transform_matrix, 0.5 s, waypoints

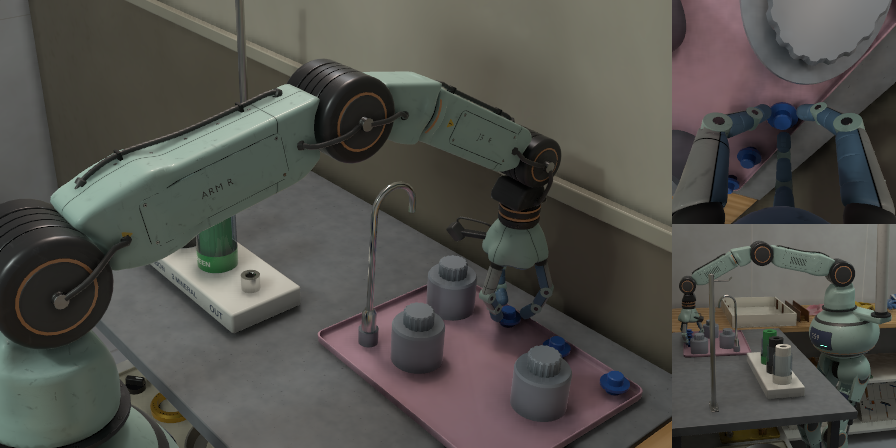R 601 -306 856, -1 -1 -100, 94 -35 0, 35, tips 0 -25 147, 22 13 146, -22 12 146. Base. Camera -549 -625 1647, 77 41 -49, 48 -88 0
matrix: 0.353 0.936 -0.008 0.601 0.936 -0.353 -0.007 -0.306 -0.009 -0.005 -1.000 0.856; gripper: 0.035; thumb: 0.000 -0.025 0.147; index: 0.022 0.013 0.146; middle: -0.022 0.012 0.146
base: 0.000 0.000 0.000

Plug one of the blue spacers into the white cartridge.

matrix: 0.353 0.936 -0.006 0.601 0.936 -0.353 -0.007 -0.306 -0.009 -0.003 -1.000 0.856; gripper: 0.025; thumb: 0.000 -0.020 0.147; index: 0.018 0.011 0.146; middle: -0.018 0.010 0.146
